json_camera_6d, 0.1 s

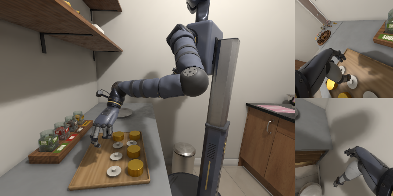R 232 -130 1392, -3 98 22, -78 -16 61, 96, tips 15 -12 123, 21 106 124, 4 106 125, -13 107 122, -28 104 102. L -179 170 536, -3 97 22, 37 -20 91, 53, tips 15 -13 124, 24 -80 126, 6 -81 125, -10 -40 66, -21 -39 60. Base. Camera 395, 2 -98 -22
{"right": {"position": [0.232, -0.130, 1.392], "rotation": [-0.629, 0.152, -0.763, -0.777, -0.157, 0.609], "gripper": 0.096, "thumb": [0.015, -0.012, 0.123], "index": [0.021, 0.106, 0.124], "middle": [0.004, 0.106, 0.125], "ring": [-0.013, 0.107, 0.122], "little": [-0.028, 0.104, 0.102]}, "left": {"position": [-0.179, 0.170, 0.536], "rotation": [-0.929, -0.108, 0.355, 0.370, -0.195, 0.908], "gripper": 0.053, "thumb": [0.015, -0.013, 0.124], "index": [0.024, -0.080, 0.126], "middle": [0.006, -0.081, 0.125], "ring": [-0.010, -0.040, 0.066], "little": [-0.021, -0.039, 0.060]}, "base": [0.000, 0.000, 0.000]}

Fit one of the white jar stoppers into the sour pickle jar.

{"right": {"position": [0.232, -0.129, 1.393], "rotation": [-0.629, 0.153, -0.762, -0.777, -0.156, 0.610], "gripper": 0.096, "thumb": [0.015, -0.012, 0.123], "index": [0.021, 0.106, 0.124], "middle": [0.004, 0.106, 0.125], "ring": [-0.013, 0.107, 0.122], "little": [-0.028, 0.104, 0.102]}, "left": {"position": [-0.149, 0.196, 0.506], "rotation": [-0.962, -0.080, 0.260, 0.271, -0.209, 0.940], "gripper": 0.053, "thumb": [0.015, -0.013, 0.124], "index": [0.024, -0.080, 0.126], "middle": [0.006, -0.081, 0.125], "ring": [-0.010, -0.040, 0.066], "little": [-0.021, -0.039, 0.060]}, "base": [0.000, 0.000, 0.000]}
